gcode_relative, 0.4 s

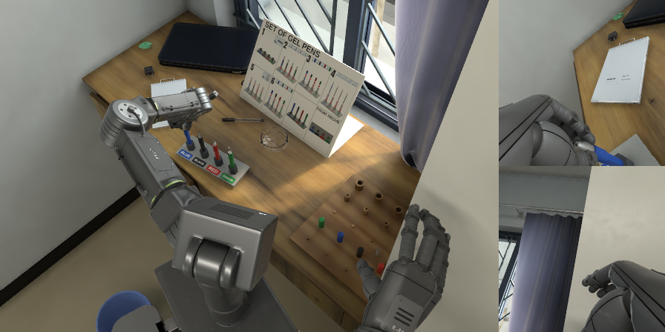R 235 -120 1640, 53 74 -42, 65 -3 76, 81, tips 13 -10 103, 18 89 104, 3 90 105, -11 90 102, -24 88 86. L 223 720 1008, 0 0 -100, 48 -88 0, 7, tips 12 -30 105, 20 -47 106, 6 -51 106, -8 -34 55, -18 -33 49. Base. Camera 5 -276 2165, 22 53 -82, 87 -49 -8

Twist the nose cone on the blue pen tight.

T1 G91 G1 X0.3 Y0.1 Z0.0
T2 G91 G1 X0.1 Y0.6 Z-0.1 A-0.1 B0.0 C-9.0 S0.0
T2 M100 (middle) -0.8 1.2 0.0
T2 M100 (ring) 0.0 0.0 -1.0
